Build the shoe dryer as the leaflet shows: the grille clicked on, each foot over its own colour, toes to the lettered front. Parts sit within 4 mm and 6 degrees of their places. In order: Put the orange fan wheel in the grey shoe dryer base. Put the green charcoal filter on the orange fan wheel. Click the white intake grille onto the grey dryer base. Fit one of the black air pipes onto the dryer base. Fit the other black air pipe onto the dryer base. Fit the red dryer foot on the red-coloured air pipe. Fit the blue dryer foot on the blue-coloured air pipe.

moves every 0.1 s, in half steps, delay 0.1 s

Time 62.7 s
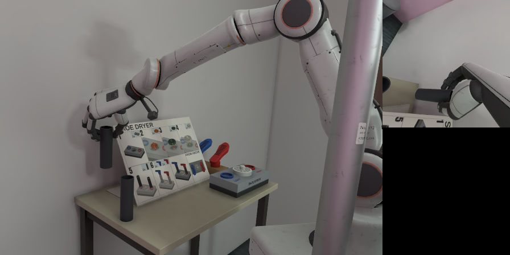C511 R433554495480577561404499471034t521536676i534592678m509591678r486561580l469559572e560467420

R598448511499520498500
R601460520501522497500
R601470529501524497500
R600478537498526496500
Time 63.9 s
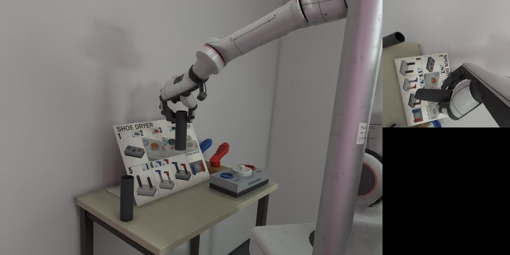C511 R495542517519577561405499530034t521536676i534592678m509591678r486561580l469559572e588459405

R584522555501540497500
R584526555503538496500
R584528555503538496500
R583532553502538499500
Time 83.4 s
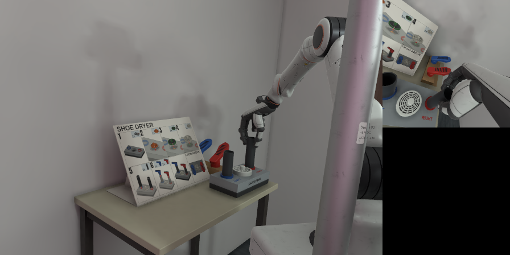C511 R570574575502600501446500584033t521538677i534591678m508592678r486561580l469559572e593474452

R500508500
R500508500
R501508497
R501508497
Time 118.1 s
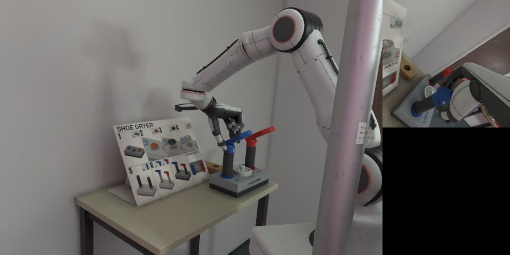C511 R542569544538593504558473576060t521525677i534606678m509607678r486558587l469557579e562474439

R500488500t501492500i500510501m500509500r500500503l500500502
R499478503t500486500i500515500m500514500r500500503l500500502
R496464506t500488500l500500502
R495456507r500499502l501500502
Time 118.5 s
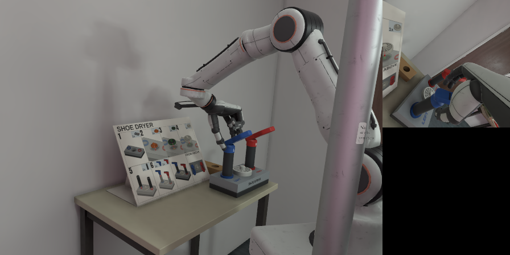C511 R542565544538593504558473576081t521516677i534618678m509618678r486558592l469556582e562473439

R495454507i500502500m499502500l501499502
R499460498t500499500i500501500
R506466486
R514468469
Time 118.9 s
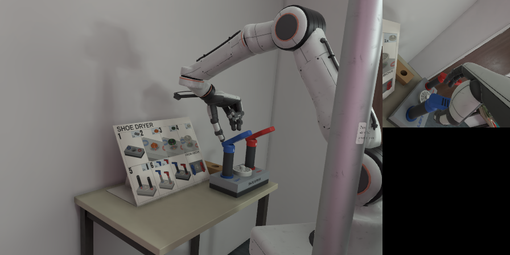C511 R541556545538593504558473576089t521511677i534622678m509621678r486557594l470555585e563473438

R522464454
R530456441
R537450434
R545448427
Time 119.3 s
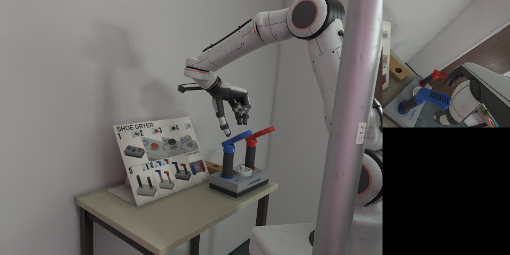C511 R545548534537593505558472576090t521511677i534622678m509622678r486557594l470555585e569467429

R550450425
R552454428
R554458436
R549464445
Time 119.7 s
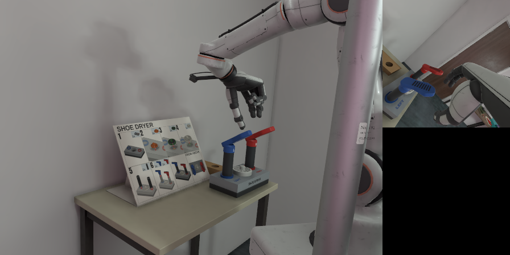C511 R556538519537593505558472577090t521511677i534622678m509622678r486557594l470555585e581460414

R538470455
R526476466
R516484477
R508490489
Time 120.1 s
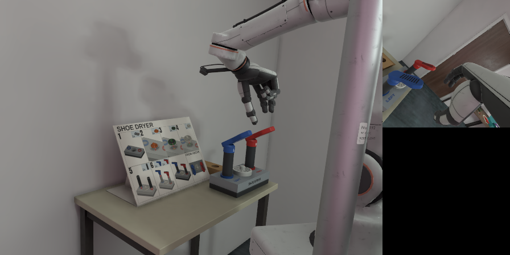C511 R563532510537593505558473576090t521511677i534622678m509622678r486557594l470555585e591458404

hold
hold
hold
R502500499
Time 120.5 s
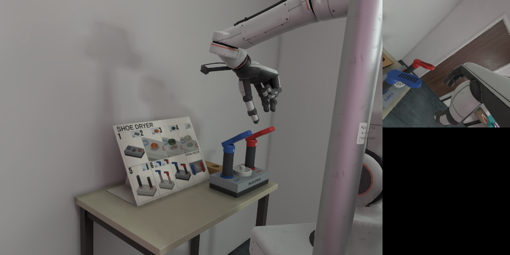C511 R563532509537593504558473576090t521511677i534622678m509622678r486557594l470555585e591458403

hold
R502500499
hold
hold
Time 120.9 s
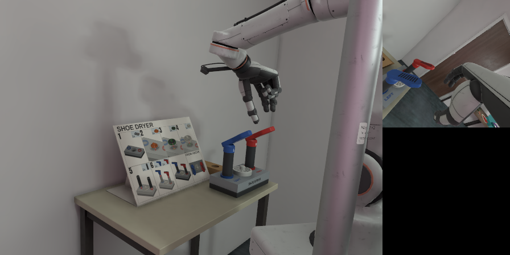C511 R563532509538593504558473576090t521511677i534622678m509622678r486557594l470555585e591458403

R502500499
hold
hold
hold
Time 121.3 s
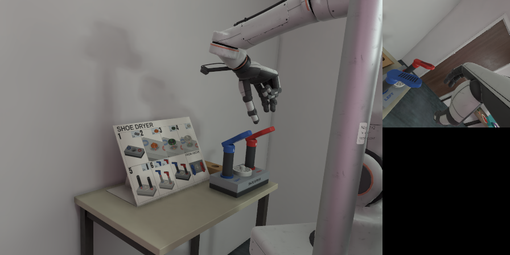C511 R563532509538593504558473576090t521511677i534622678m509622678r486557594l470555585e591458403

done
